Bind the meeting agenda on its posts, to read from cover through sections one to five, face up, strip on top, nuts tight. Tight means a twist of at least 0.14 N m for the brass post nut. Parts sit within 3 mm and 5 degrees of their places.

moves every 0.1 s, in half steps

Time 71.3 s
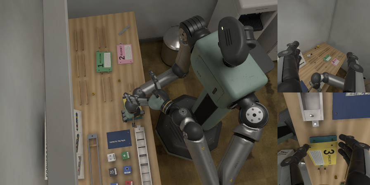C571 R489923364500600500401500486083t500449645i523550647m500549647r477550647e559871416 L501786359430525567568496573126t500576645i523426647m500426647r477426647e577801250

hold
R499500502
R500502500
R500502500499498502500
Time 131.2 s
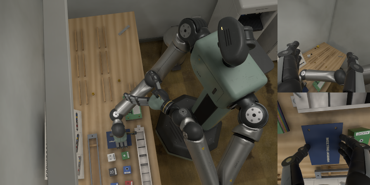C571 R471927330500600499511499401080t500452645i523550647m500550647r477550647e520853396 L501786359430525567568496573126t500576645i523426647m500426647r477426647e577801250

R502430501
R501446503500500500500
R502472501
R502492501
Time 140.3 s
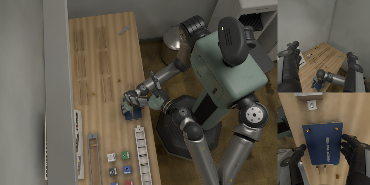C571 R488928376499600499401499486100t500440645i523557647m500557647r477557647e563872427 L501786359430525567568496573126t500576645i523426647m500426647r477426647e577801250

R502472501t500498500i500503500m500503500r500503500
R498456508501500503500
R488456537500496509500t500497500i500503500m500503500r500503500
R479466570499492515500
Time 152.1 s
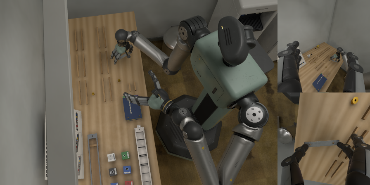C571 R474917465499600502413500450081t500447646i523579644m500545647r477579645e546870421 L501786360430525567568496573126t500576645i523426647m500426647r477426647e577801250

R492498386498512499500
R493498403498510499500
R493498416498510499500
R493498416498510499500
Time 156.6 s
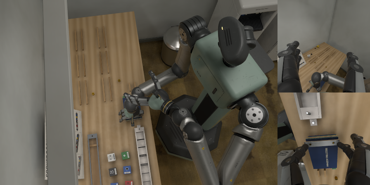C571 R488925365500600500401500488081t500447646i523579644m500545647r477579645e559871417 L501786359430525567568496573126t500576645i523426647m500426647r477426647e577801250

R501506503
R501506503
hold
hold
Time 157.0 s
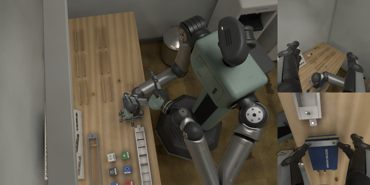C571 R488927365500600500401500488081t500447646i523579644m500545647r477579645e558871417 L501786359430525567568496573126t500576645i523426647m500426647r477426647e577801250

R502498501
hold
hold
R502500501
hold
R501500503
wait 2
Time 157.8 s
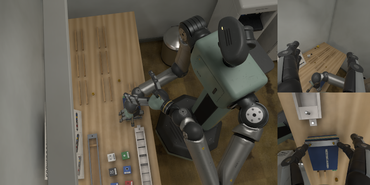C571 R488927365500600500401500488081t500447646i523579644m500545647r477579645e558871417 L501786359430525567568496573126t500576645i523426647m500426647r477426647e577801250

hold
Rt500515499i500501500m500478497r500501499
Rt500507500i500510495m500491500r500511494
Rt500498500i500518490m500506500r500520488
Rt500495499i500517489m500512499r500517489
Rt500494499i500513491m500513499r500512491
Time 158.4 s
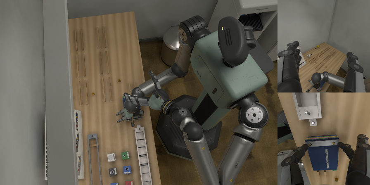C571 R488927365500600500401500488086t500446645i523595636m500549647r477595635e558871417 L501786359430525567568496573126t500576645i523426647m500426647r477426647e577801250

Ri500505496m500508499r500507494
Rt500496500i500507493m500504500
R502494501t500499500i500504496
R501484503t500502500i500504496m500498500
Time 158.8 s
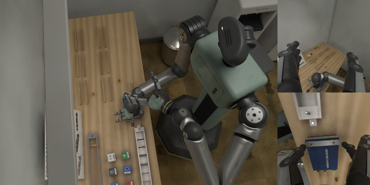C571 R488927365500600500401500488100t500440645i523599632m500558647r477602630e558871417 L501786359430525567568496573126t500576645i523426647m500426647r477426647e577801250

R500470504500498500500i500502498
R495466511497494505500t500505500i500504496m500497500
R488472523493486514500t500501500
R482484536492478521500t500508501i500503497m500487501r500498502
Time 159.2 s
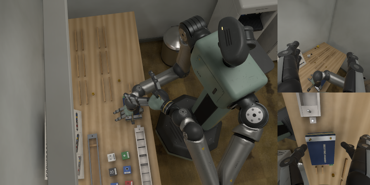C571 R486920367495600497402494482094t500444645i523598633m500556647r477602629e561872418 L501786359430525567568496573126t500576645i523426647m500426647r477426647e577801250

R478494545489474526500t500499500i500504496m500499500r500501500
R475498550490472529500t500502500m500498500
R474498552493472528500t500502499m500498499
R474498552497472523500t500506500
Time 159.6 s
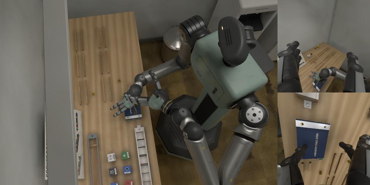C571 R480919377476596488411474463087t500446645i523598633m500550647r477602630e565872433 L501786359430525567568496573126t500576645i523426647m500426647r477426647e577801250

R476498553501472521500t500504500m500495500
R478498554505472518500t500506500m500494500e487490567
R480500555508474515500t500508500e481488564
R480500555510474512500t500510500m500495500e481488555
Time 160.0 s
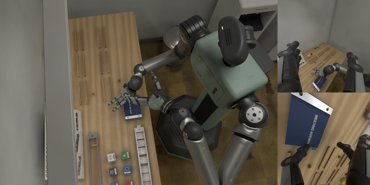C571 R475919388466593485426464444074t500452645i523598633m500544646r477602630e563870448 L501786359430525567568496573126t500576645i523426647m500426647r477426647e577801250

R482500554513474511500m500495500e483490543
R483500552514476507500t500507500m500495500e485492530
R484500555516476504500t500504500m500495500e484494519
R485498553515474501500t500504500m500495500
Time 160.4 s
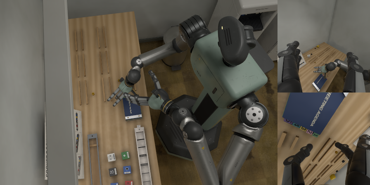C571 R470919400464592488440467427061t500460645i523598633m500539646r477602630e559868456 L501786359430525567568496573126t500576645i523426647m500426647r477426647e577801250

R484500555514472498500t500505500m500495500
R485500553514472494500t500505500m500495500
R487500554514472489500t500505500m500495500e454506462
R483494538511476492500t500505500m500495500e433490505
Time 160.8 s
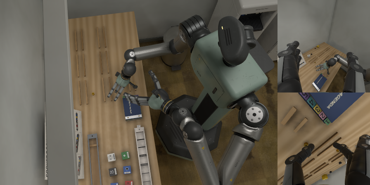C571 R467919412470595491457478413051t500465645i523598633m500533646r477602630e554869452 L501786359430525567568496573126t500576645i523426647m500426647r477426647e577801250

R483492521507484495500t500505500m500495500e412458579
R499504524504492491500t500505500m500495500e409430616
R510508529504494488500t500508499i500504496m500489498r500500499e436442580
R508504524503494490500t500502500i500505496m500499500r500501499e461468534
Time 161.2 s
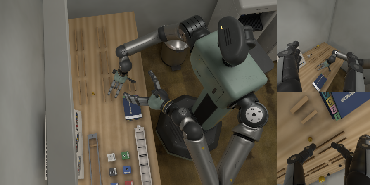C571 R465919417476597493464484408038t500471645i523598633m500526646r477601631e537858470 L501786360430525567568496573126t500576645i523426647m500426647r477426647e577801250

R503500513502494492500t500501500m500501501r500502498e472484511
R499498511503492495500i500503498m500503501r500504496e471480514
R497498514504490493500t500501500i500503497m500499500r500503497e465470521
R498502530504482484500t500503499m500496499r500502498e443448534
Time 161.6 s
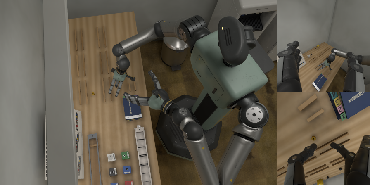C571 R465919420482598494469488406037t500472645i523601631m500526647r477600631e531853474 L501786359430525567568496573126t500576645i523426647m500426647r477426647e577801250

R495502547504476478500t500509498i500499501m500486496r500500499e424426540
R495512547504478478500t500502500i500501499m500498500r500503497e438440525
R496522536502482483500t500505499i500499501m500493499r500503497e460462509
R501516516500490491500t500499501i500501499m500504502e479484501
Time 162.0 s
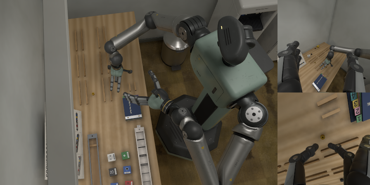C571 R464923429498600495484494401025t500477644i523601631m500519645r477598633e519840480 L501786360430525567568496573126t500576645i523426647m500426647r477426647e577801250

hold
hold
hold
hold
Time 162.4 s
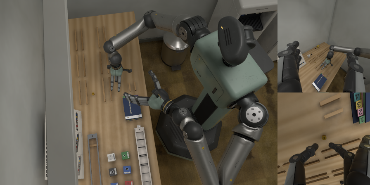C571 R464923430499600495485495401028t500476645i523601630m500522647r477598633e518840480 L501786360430525567568496573126t500576645i523426647m500426647r477426647e577801250

Rm500501500
R504508497
R504526493e493500492
R505538489500502500500e488498492
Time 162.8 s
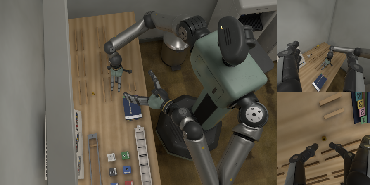C571 R465926429499600495485495401029t500476645i523601630m500522647r477598633e518840479 L501786360430525567568496573126t500576645i523426647m500426647r477426647e577801250

R504534491e487496494
R503530495e490498493
R501524498e496502491
R504516497
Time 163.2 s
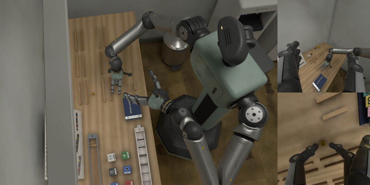C571 R465934428500600495484495401029t500476645i523601630m500522647r477598633e516839478 L501786360430525567568496573126t500576645i523426647m500426647r477426647e577801250

hold
R504500500
hold
hold
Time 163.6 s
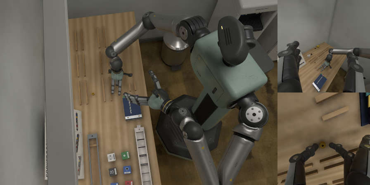C571 R465935428499600495484494401029t500476645i523601630m500522647r477598633e517840478 L501786360430525567568496573126t500576645i523426647m500426647r477426647e577801250

hold
hold
hold
R504496497
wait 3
R502502501
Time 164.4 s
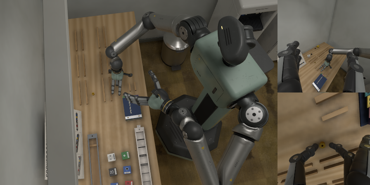C571 R465935427499600495484494401029t500476645i523601630m500522647r477598633e517840478 L501786360430525567568496573126t500576645i523426647m500426647r477426647e577801250

R502504501
R503504499
Rt500501500i500501499m500498500r500505496
R502502496500500500500t500504500m500495500
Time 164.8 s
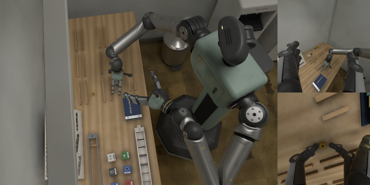C571 R465935428499600495484495401028t500476645i523601630m500522647r477598633e516840478 L501786360430525567568496573126t500576645i523426647m500426647r477426647e577801250

hold
R502502496500500500500t500505500m500495500
Rt500504500m500495500
R504502497t500504500m500495500
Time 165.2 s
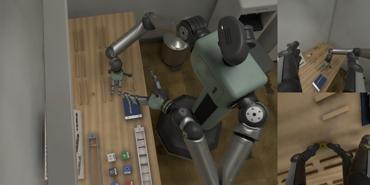C571 R465935428499600496484496401019t500479645i523601631m500516647r477601630e516840477 L501786360430525567568496573126t500576645i523426647m500426647r477426647e577801250

Rt500504500m500495500
Rt500505500m500495500
Rm500499500
Rt500502499m500495498r500501499
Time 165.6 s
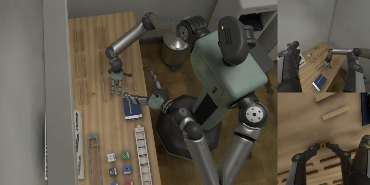C571 R465935428499600496484496401014t500481645i523601631m500513647r477602630e516840477 L501786360430525567568496573126t500576645i523426647m500426647r477426647e577801250

Rt500505498i500499501m500490496r500498502
Rt500507497i500495504m500488495r500494505
Ri500492506r500492506
R504498497t500508498i500493506r500492506
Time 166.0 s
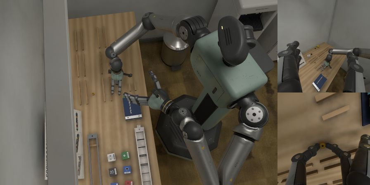C571 R465935428499600496484496401012t500482644i523596635m500511646r477596635e516840477 L501786360430525567568496573126t500576645i523426647m500426647r477426647e577801250

R504492497i500493505r500493505
R503486499i500493504r500493504
R502480501i500494504r500493504
R504474502i500494503r500494504
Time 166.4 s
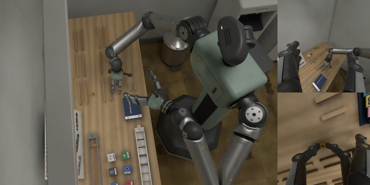C571 R465933428499600495484495401012t500482645i523588640m500511646r477587641e516839478 L501786360430525567568496573126t500576645i523426647m500426647r477426647e577801250

R502466501i500494503r500493504e488480510
R501458503e481468515
R501450503i500495502r500498501e478460518
R501444503i500495502r500499500e476456517
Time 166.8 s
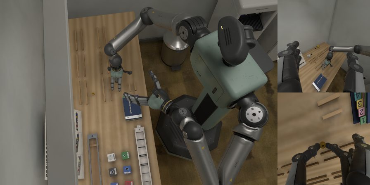C571 R465925428499600495484495401012t500482645i523581643m500511646r477581644e513832482 L501786360430525567568496573126t500576645i523426647m500426647r477426647e577801250

R503444504e476452517
R504464502e484468510
Rr500497501
hold
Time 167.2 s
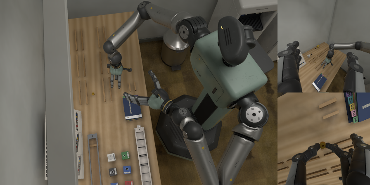C571 R465917428499600495484495401012t500482645i523578645m500511646r477580644e510825485 L501786360430525567568496573126t500576645i523426647m500426647r477426647e577801250

R501498498
R504498496499502502500
R515498479498514513500
R527500460497526523500
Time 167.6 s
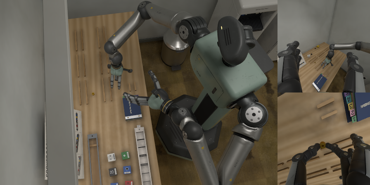C571 R466917426495600495480494402012t500482645i523578645m500511646r477578645e511826486 L501786360430525567568496573126t500576645i523426647m500426647r477426647e577801250

R539500439493538532500
R548500421486548538500
R551498411480554530500
R550498409476554517500
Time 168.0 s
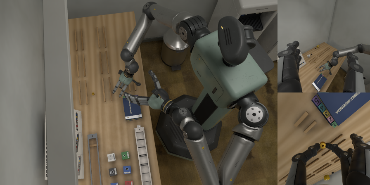C571 R475918410470595491451477416012t500482645i523578645m500511646r477578645e518832487 L501786360430525567568496573126t500576645i523426647m500426647r477426647e577801250

R538498423479542507500
R531498437480532499500
R531498437481534493500
R534500432482536487500
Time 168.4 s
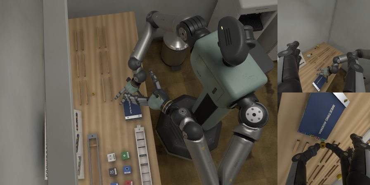C571 R482918395467593486428466439012t500482645i523578645m500511646r477578645e523844479 L501786360430525567568496573126t500576645i523426647m500426647r477426647e577801250

R530500439489532486500
R528498449495528484500e493550416
R526496453497526483500e473530420
R526498453499524484500e428486433
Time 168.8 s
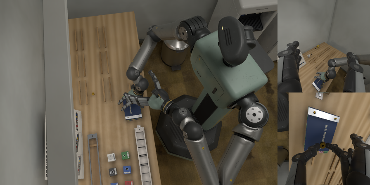C571 R489918383475596487413472460012t500482645i523578645m500511646r477578645e522854463 L501786359430525567568496573126t500576645i523426647m500426647r477426647e577801250

R522500460502522483500e388444447
R517500470504520482500e386428446
R516500477506520483500e412438443
R518500478508520484500e435450441
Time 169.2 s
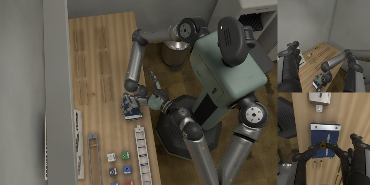C571 R493919375486599493405484474012t500482645i523578645m500511646r477578645e501842451 L501786359430525567568496573126t500576645i523426647m500426647r477426647e577801250

R521504475506520483500e451462442
R518514478504516487500e470476452
R512520484504512491500e483488462
R506512492503506495500e493496479
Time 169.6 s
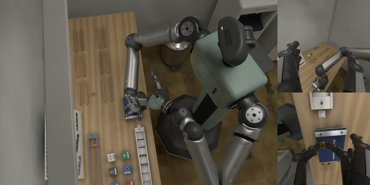C571 R497922370495600498401495486012t500482645i523578645m500511646r477578645e493836441 L501786359430525567568496573126t500576645i523426647m500426647r477426647e577801250

Re498500495
hold
hold
hold
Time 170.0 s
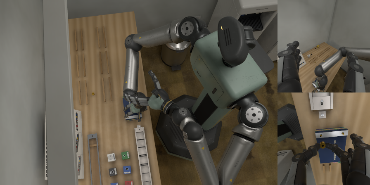C571 R497922370496600499401496487012t500482645i523578645m500511646r477578645e493836440 L501786359430525567568496573126t500576645i523426647m500426647r477426647e577801250

R504500497
R506502487e492492480
R510502476501498503500e486486466
R507504477e488488465
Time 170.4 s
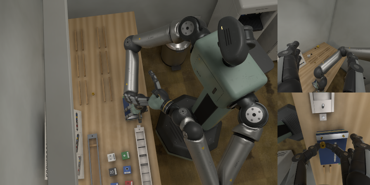C571 R498923367496600499401495486012t500482645i523578645m500511646r477578645e492834436 L501786359430525567568496573126t500576645i523426647m500426647r477426647e577801250

R508506484501500503500e492492476
hold
hold
hold
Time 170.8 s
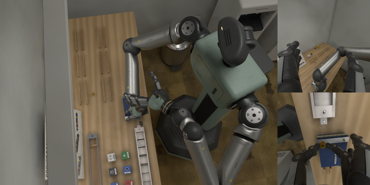C571 R499924365495600499401495486012t500482645i523578645m500511646r477578645e491833433 L501786359430525567568496573126t500576645i523426647m500426647r477426647e577801250

hold
hold
R500500500
Rt500508497m500491497
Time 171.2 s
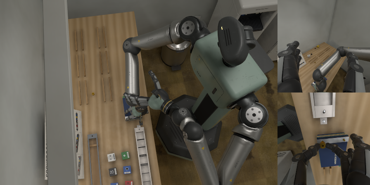C571 R499924365495600499401495486012t500482645i523578645m500511646r477578645e491833433 L501786359430525567568496573126t500576645i523426647m500426647r477426647e577801250

hold
hold
R503500504
R503502504
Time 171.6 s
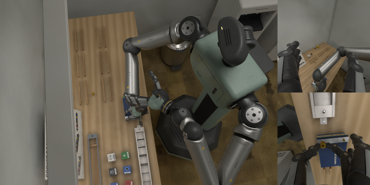C571 R499924365495600499401495486012t500483645i523578645m500512647r477578645e491834434 L501786359430525567568496573126t500576645i523426647m500426647r477426647e577801250

R502504501m500489495
R502506501
R502508501
R502508501
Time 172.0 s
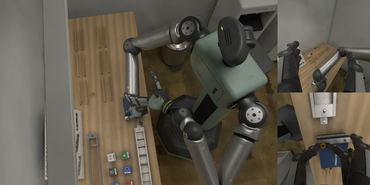C571 R499926365495600499401495486012t500482645i523578645m500512647r477578645e491834434 L501786359430525567568496573126t500576645i523426647m500426647r477426647e577801250

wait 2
Rt500505498m500492497
Rt500502499m500497499
Rt500499500m500501500
hold
Rt500499500m500501500
Rt500499500m500501500
Rt500497500m500503500
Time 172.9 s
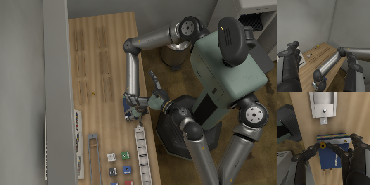C571 R499926365495600499401495486016t500480645i523578645m500514647r477578645e492834434 L501786359430525567568496573126t500576645i523426647m500426647r477426647e577801250

Rt500494500i500508496m500507500r500508496
Ri500514492r500516491
Rt500497500i500514492r500517490
Ri500513492r500515490
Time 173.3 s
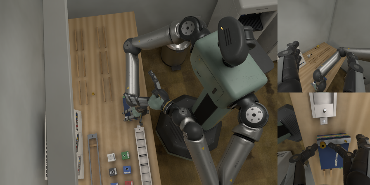C571 R499926365495600499401495486027t500475645i523591638m500520647r477593637e492834434 L501786359430525567568496573126t500576645i523426647m500426647r477426647e577801250

R502494501t500501500i500510493m500502500r500510492
R502488501i500509494r500507495
R502478501i500506495e489484495
R502466501r500502498e492488498
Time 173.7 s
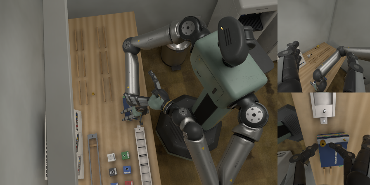C571 R499923365494600499401494486028t500476645i523601631m500522647r477602630e491833434 L501786359430525567568496573126t500576645i523426647m500426647r477426647e577801250

R500460500500498500500i500502498r500501499e504508504
R502476501e509514504
R501492503501500498500
hold
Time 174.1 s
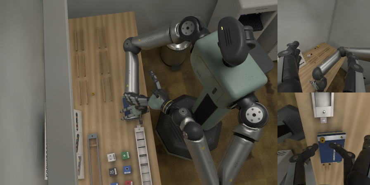C571 R499919365495600499401495486028t500476645i523602629m500522647r477603629e491834435 L501786359430525567568496573126t500576645i523426647m500426647r477426647e577801250

hold
hold
B499497504
B495487514
B489474529
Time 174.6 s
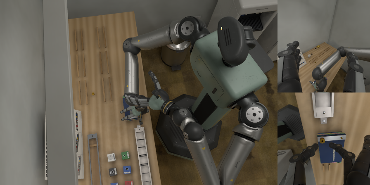C571 R499919365495600500401495484028t500476645i523602629m500522647r477603629e490834435 L501786358429525566567496574126t500576645i523426647m500426647r477426647e579801252

B484462543
B481453552
B479446558
B479446560
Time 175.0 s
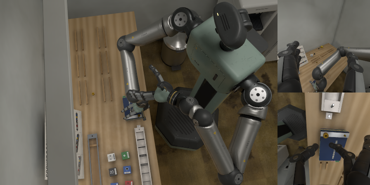C571 R500919371495600498405495469028t500476645i523602629m500522647r477603629e481834438 L504785366420525554555496583126t500576645i523426647m500426647r477426647e596801270

B480447560
B482454552
B486463541
B490476528
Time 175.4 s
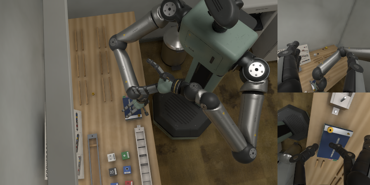C571 R500919376496600498411495454028t500476645i523602629m500522647r477603629e471834438 L504786372412525540541496591126t500576645i523426647m500426647r477426647e612801292

B495489513
hold
hold
hold
